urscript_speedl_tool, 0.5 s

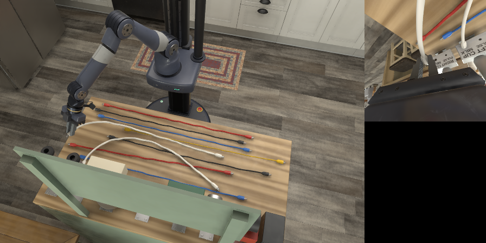R -540 1178 707, -33 84 -43, 79 0 -61, 16. Base. Camera 1288, -1 84 54, 100 1 0

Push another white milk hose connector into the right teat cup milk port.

speedl(in_tool([-0.103, -0.014, 0.067, -0.38, -0.01, -0.59]), a=5)
rq_move(255)
set_base([0.000, 0.000, 0.000])
